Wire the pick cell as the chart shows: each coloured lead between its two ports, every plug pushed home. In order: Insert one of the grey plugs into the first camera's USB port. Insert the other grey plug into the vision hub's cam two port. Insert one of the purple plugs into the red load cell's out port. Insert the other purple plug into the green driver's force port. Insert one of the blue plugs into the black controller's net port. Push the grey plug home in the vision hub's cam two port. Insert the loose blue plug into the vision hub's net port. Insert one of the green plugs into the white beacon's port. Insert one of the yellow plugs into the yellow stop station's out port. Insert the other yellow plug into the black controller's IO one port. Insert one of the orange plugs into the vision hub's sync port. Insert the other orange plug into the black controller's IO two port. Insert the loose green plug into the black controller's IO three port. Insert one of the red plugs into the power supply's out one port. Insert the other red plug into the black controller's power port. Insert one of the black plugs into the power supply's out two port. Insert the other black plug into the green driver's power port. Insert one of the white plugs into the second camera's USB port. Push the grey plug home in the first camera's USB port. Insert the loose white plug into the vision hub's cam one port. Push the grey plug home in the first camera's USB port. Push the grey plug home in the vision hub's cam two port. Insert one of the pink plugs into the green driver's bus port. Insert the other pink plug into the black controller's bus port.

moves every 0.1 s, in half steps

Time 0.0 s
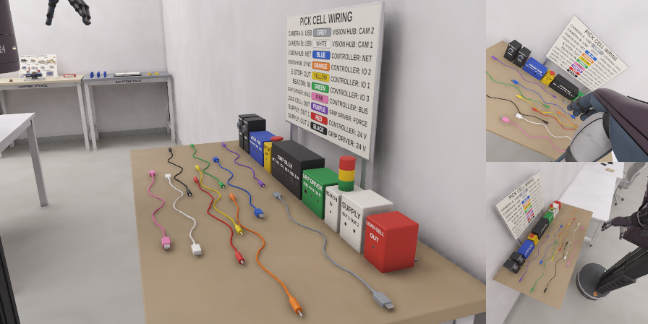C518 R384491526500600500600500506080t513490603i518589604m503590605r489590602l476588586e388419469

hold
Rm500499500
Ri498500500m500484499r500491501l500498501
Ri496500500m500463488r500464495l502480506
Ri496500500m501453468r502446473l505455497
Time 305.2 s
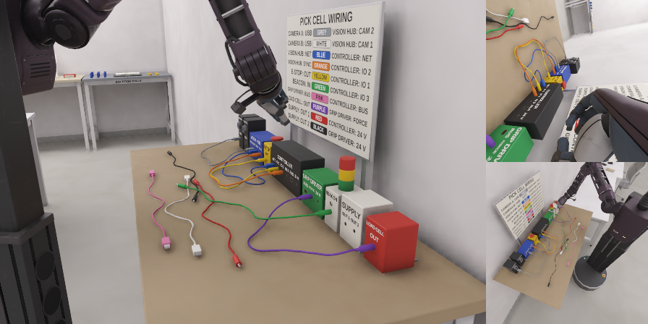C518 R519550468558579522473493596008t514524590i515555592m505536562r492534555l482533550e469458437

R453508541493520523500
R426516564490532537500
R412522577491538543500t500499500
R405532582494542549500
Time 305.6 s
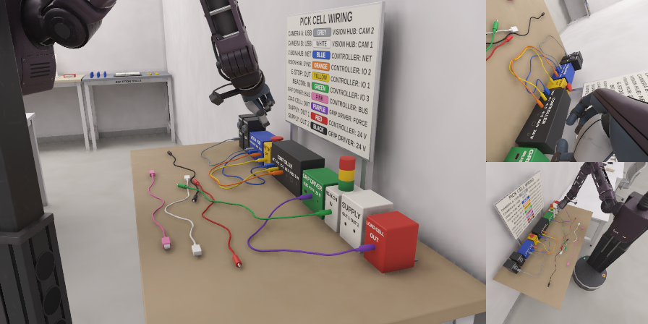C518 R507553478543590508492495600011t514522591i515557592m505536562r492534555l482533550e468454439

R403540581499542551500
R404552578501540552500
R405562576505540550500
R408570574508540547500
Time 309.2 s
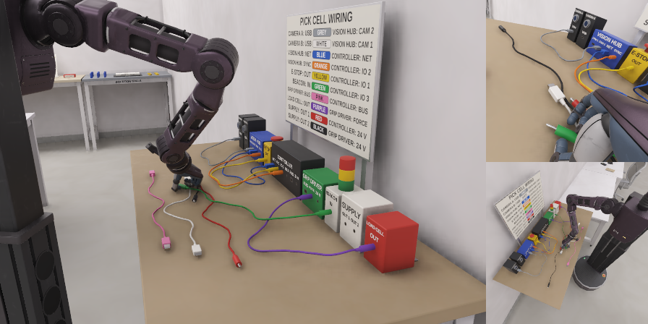C518 R452609521472593524564499577012t515522590i514557591m505537562r492534555l482533550e482517467

Ri500496501
Rt499504501
Ri501496500m500500501
Rt499497500i500495500
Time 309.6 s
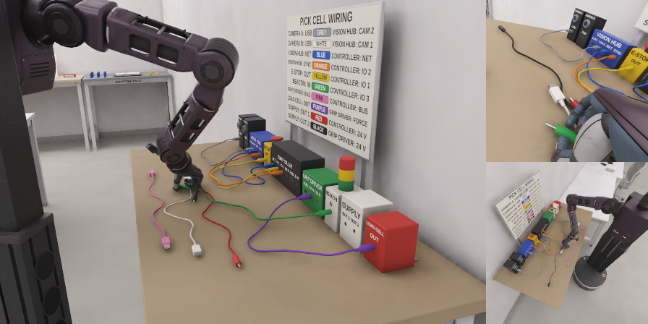C518 R452609521472593524564499577006t515526590i515553592m505536562r492534555l482533550e482517467

hold
Rt499496500i500495500
Ri501495500
hold
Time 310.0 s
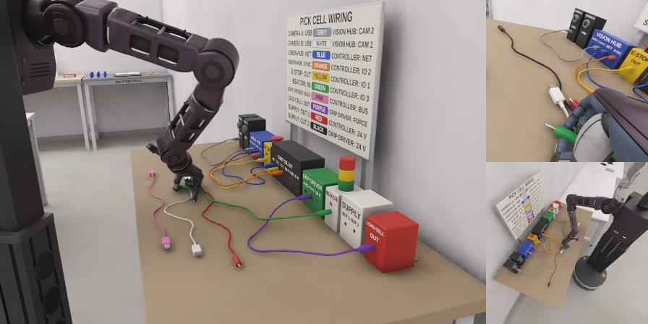C518 R452609521473593524564499577006t515523590i515548592m505536562r492534555l482533550e482517467

Ri501495500
Ri500495500
hold
Rt500500501i500499499
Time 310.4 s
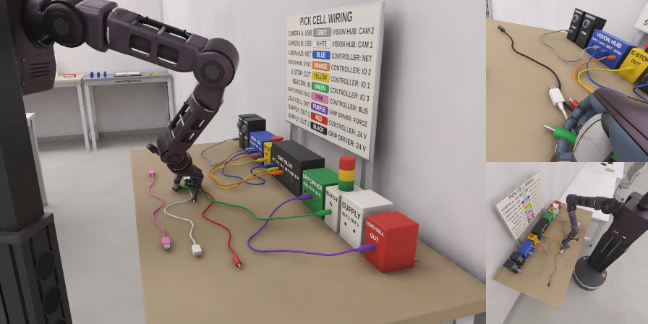C518 R452609521473593524564499577005t514523590i516545592m505536562r492534555l482533550e482517467

Rt500504500i501497498m500500499r500500499l500500499
Rt500507498i501494496m500500497r500500497l501500498
Rt500507498i501493496
Rt500507497i501492496m500500497l501501498
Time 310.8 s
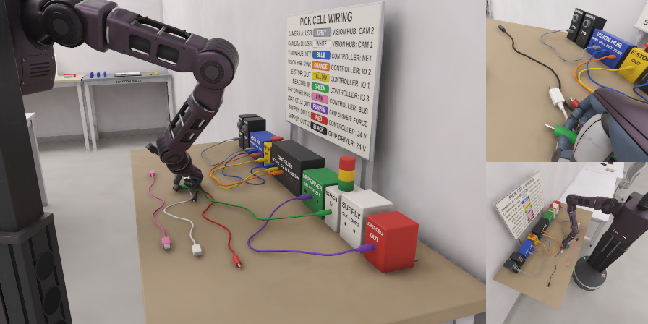C518 R452609521472593524564499577002t515526590i516545591m505536560r492534553l482533548e482517467

Rt500506498m500500497r500500498l501500498
Rr500500498
Ri502491496m500500497r500500498l500500498
hold
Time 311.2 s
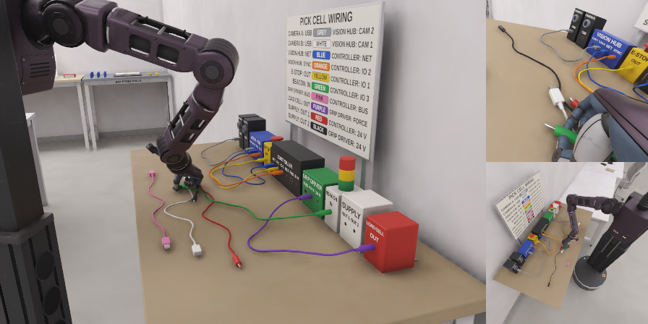C518 R452609521472593524564499577002t515526590i516545591m505537556r492534551l483533546e482517467

R497504499498500501500t501507498m500500497r500500498l500500498
hold
hold
Rm500501498r500501498l500501499
hold
